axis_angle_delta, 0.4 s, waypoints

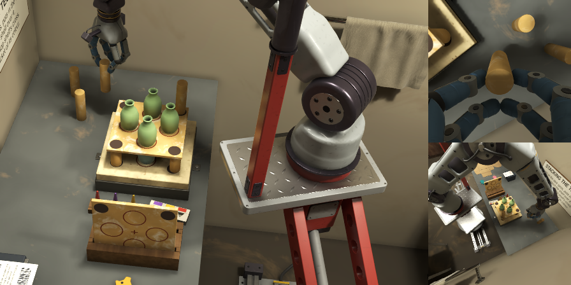R 709 417 950, 1 0 -100, 81 59 1, 23, tips 19 -19 146, 18 20 146, -18 8 143, -18 -7 142. Base. Camera -679 616 2054, 66 -25 -70, -27 -96 9

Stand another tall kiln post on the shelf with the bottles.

position: -7.3 -2.4 5.4; rotation: -0.54 0.84 -0.07 0.2; gripper: 0.9; thumb: 0.0 0.3 -0.1; index: 0.0 -0.5 -0.1; middle: 0.0 0.7 0.3; ring: 0.0 -0.8 0.3
base: 0.0 0.0 0.0
